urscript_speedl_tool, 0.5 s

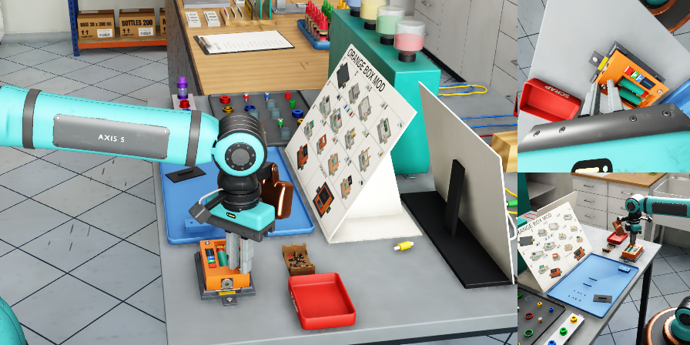R -27 702 1043, 0 100 0, -83 0 56, 15. Camera 756, 0 45 89, 100 -1 0

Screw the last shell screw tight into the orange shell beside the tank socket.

speedl(in_tool([-0.001, 0.001, 0.000, 0.01, 0.00, -1.07]), a=5)
rq_move(251)
